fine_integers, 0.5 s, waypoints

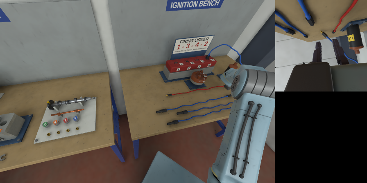R 786 -27 81, 58 -40 -71, 60 80 3, 28. Base. Camera 4 228 630, 54 36 -76, 56 -83 0
78580,-2653,8104,7617,22537,-2738,2808,0,0,0

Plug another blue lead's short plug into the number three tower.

76696,-5543,5535,8563,22705,-3320,2808,-1,-10,-1
